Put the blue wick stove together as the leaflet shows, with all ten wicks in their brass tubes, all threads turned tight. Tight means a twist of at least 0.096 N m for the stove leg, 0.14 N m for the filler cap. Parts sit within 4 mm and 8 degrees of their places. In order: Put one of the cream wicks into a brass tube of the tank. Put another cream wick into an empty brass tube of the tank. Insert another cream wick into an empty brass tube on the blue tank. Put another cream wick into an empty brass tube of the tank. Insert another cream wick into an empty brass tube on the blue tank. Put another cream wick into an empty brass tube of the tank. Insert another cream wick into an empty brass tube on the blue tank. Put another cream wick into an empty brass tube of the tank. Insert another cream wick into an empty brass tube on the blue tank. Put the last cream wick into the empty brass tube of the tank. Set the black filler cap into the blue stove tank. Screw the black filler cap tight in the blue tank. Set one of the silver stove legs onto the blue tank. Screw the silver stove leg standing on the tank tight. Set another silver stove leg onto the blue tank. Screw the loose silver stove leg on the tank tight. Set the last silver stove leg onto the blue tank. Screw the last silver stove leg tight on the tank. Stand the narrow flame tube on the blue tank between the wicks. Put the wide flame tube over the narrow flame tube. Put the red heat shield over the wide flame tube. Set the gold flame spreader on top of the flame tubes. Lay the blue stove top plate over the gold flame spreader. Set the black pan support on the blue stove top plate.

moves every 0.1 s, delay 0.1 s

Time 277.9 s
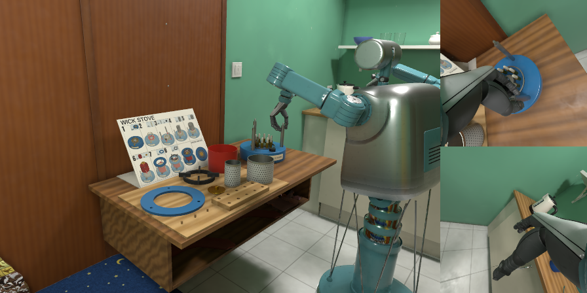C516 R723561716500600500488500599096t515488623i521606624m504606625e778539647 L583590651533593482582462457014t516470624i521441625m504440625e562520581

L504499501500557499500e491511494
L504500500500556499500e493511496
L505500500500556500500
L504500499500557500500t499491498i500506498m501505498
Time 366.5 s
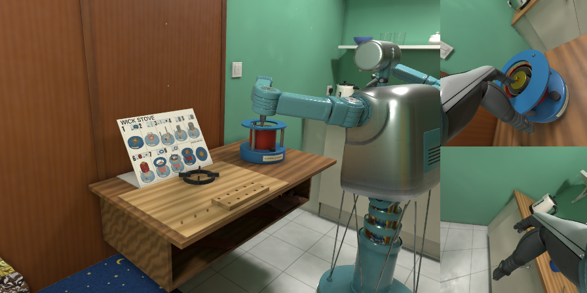C516 R723561716500600500488500599096t515488623i521606624m504606625e778540648 L554577630494600505484504401096t515512623i523399626m507394625e542538533

L490491491499497499500t500483502i500508500m500511500
L481492482499497499500t500484501i501508499m500512500
L472497473499497499500t500488500m500512500
L465502467499497499500t500489500i500506499m500512500
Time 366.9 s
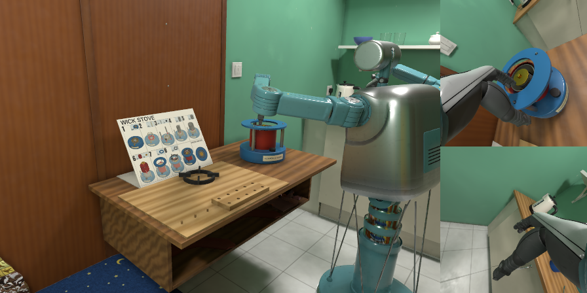C516 R723561716500600500488500599096t515488623i521606624m504606625e778540648 L549575626494600504486503401077t515497625i523407626m507404625e542538530

L462506464499496499500t500486500i500511500m500512500e505506470
L461509464500497499500t500487500i500512500m500512500e506505471
L461512464500498499500t500490500i500512500m500512500
L461515464499498499500t500491500i500512500m500512500
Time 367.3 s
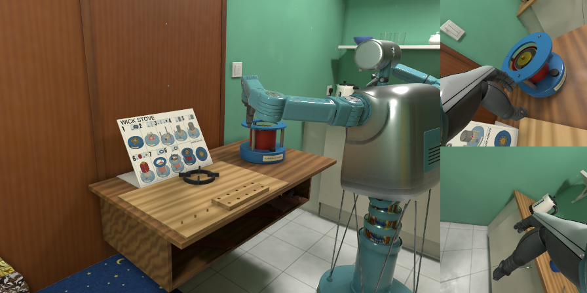C516 R723561716500600500488500599096t515488623i521606624m504606625e778539647 L534577611496600503491503400049t515482625i524418625m507419625e544541517

L462516464499497499500t500492500i500512500m500512500
L463517465499497500500t501497499i500502499m500502499
L464519465499498500500t502481495i499509498m499509497
L464522466499498499500t500498500i500504500m500503500
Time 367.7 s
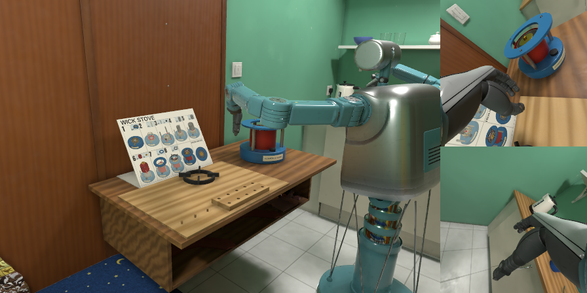C516 R723561716500600500488500599096t515488623i521606624m504606625e778539647 L518584596497600502495502400027t515473624i524431625m507432625e547545508

L465525467499497499500t501488497i499508499m500507499
L467529469499497499500t499507502i500498501m500498502
L469532471499497500500i500499501m500498501
L473535475499497500500t499508502i501498501
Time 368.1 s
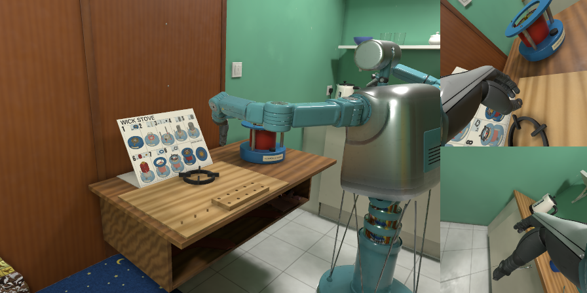C516 R723561716500600500488500599096t515488623i521606624m504606625e778539647 L503594582499600501498501400012t516464622i523437624m506437624e548547505

L478537480499497499500
L485535486
L492531493500498500500
L497522497
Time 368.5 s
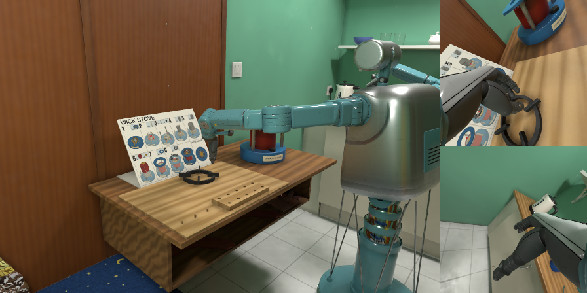C516 R723561716500600500488500599096t515488623i521606624m504606625e778539647 L493609573500600500502500400022t515471624i524435625m506434625e547550508

L499514499
L500507500
hold
hold
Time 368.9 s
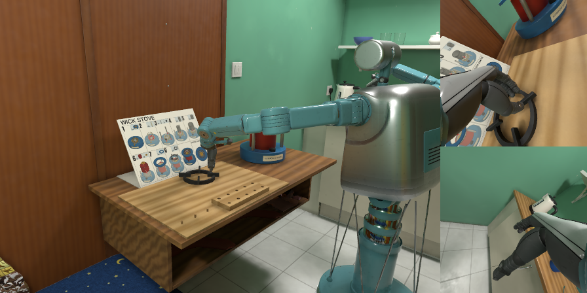C516 R723561716500600500488500599096t515488623i521606624m504606625e778539647 L492616572500600501503501400022t515471624i524435625m506434625e547551509

hold
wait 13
L500505501499500499500
L499510502e498498507
L499514502e498500507
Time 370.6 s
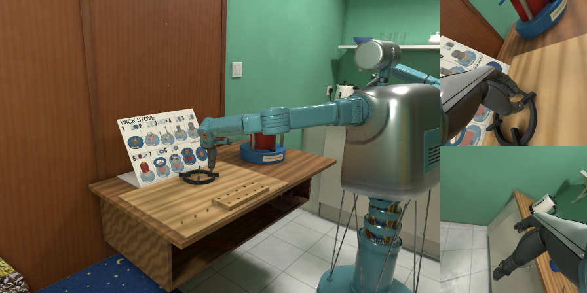C516 R723561716500600500488500599096t515488623i521606624m504606625e778539647 L493617572500600500503500400022t515471624i524435625m506434625e546552509

L499514501t500497500i500503500m500503500
L500513499t500495500i500505500m500505500
L500508500t500495500i500505500m500505500
Lt500495500i500505500m500505500
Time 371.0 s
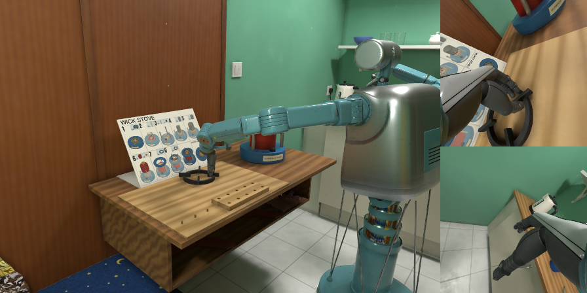C516 R723561716500600500488500599096t515488623i521606624m504606625e778539647 L492622573501600500503500400017t515469624i524437625m506437625e546552512

Lt500498500i500505500m500505500
Lt500501500i500505500m500505500
Li500506500m500505500
Li500506500m500505500
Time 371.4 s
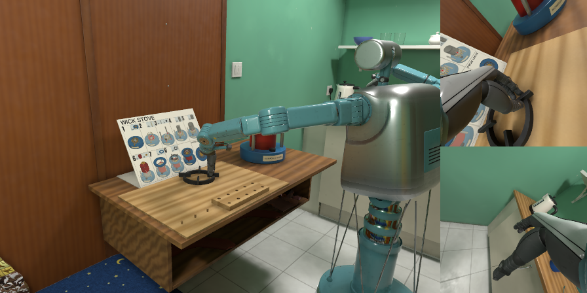C516 R723561716500600500488500599096t515488623i521606624m504606625e778539647 L492622573500600500504500400011t515468625i524443626m506443625e546552512

Lt500497499m500503500
L500505498t502479493i498507496m499507496
Lt505462483i496514492m499513491
L501504499499500500500t507454474i495519489m498518487
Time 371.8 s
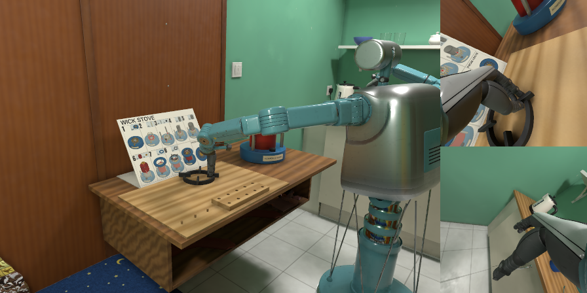C516 R723561716500600500488500599096t515488623i521606624m504606625e778539647 L492623573501600500504500400005t515468624i524449625m506448625e546552512

hold
hold
Li496520489
L500502499i496520489
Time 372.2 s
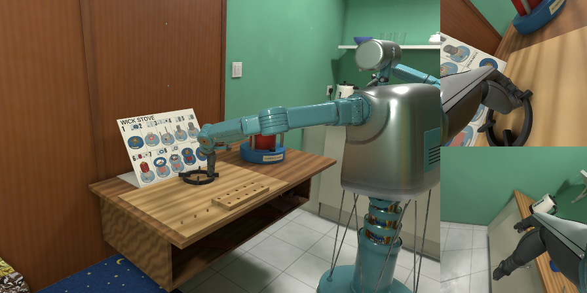C516 R723561716500600500488500599096t515488623i521606624m504606625e778539647 L492623573500600500504500400002t514465624i522449624m506448624e546552512

L500495499
L501484500
L503468503500502501500
L506458506501504501500
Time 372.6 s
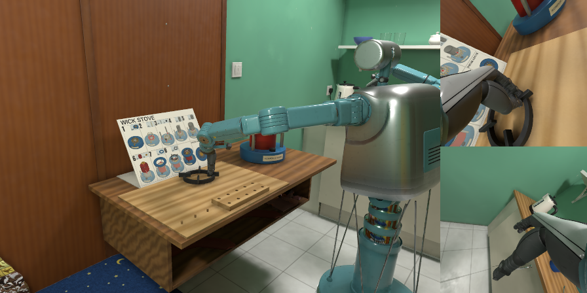C516 R723561716500600500488500599096t515488623i521606624m504606625e778539647 L492620573501600499503499400002t515465624i523449624m506448624e546552511

L514453514501505502500
L522454521501505502500
L528458526501505501500
L530463529501505501500
